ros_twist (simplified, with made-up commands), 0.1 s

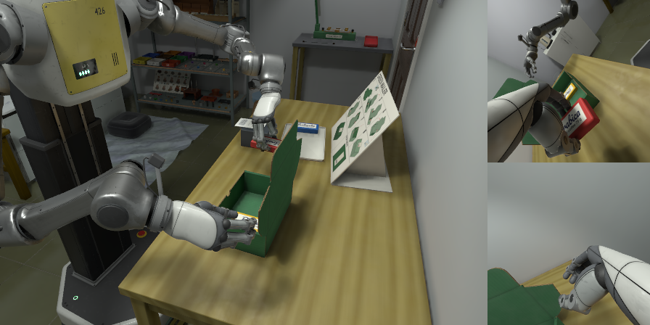R 653 -194 956, 29 82 -50, 94 -33 0, 30, tips 15 27 134, 25 74 136, 7 73 135, -11 44 71. L 552 212 907, 31 0 -95, 4 100 1, 50, tips 13 -16 134, 26 -83 135, 7 -83 135, -12 -46 60. Base. Camera 875 -633 1403, -37 76 -54, 90 44 0

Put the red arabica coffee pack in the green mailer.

right_twist: {linear: {x: 0.000, y: 0.000, z: 0.000}, angular: {x: 0.00, y: 0.00, z: 0.00}}
right_gripper: {position: 0.030}
right_thumb: {thumb_x: 0.000, thumb_y: 0.000, thumb_z: 0.000}
right_index: {index_x: 0.000, index_y: 0.000, index_z: 0.000}
right_middle: {middle_x: 0.000, middle_y: 0.000, middle_z: 0.000}
right_ring: {ring_x: 0.000, ring_y: 0.000, ring_z: 0.000}
left_twist: {linear: {x: 0.049, y: -0.274, z: -0.020}, angular: {x: 0.00, y: 0.03, z: 0.16}}
left_gripper: {position: 0.035}
left_thumb: {thumb_x: 0.000, thumb_y: 0.000, thumb_z: 0.000}
left_index: {index_x: 0.000, index_y: 0.000, index_z: 0.000}
left_middle: {middle_x: 0.000, middle_y: 0.000, middle_z: 0.000}
left_ring: {ring_x: 0.000, ring_y: 0.000, ring_z: 0.000}
cmd_vel: {linear: {x: 0.000, y: 0.000}, angular: {z: 0.00}}
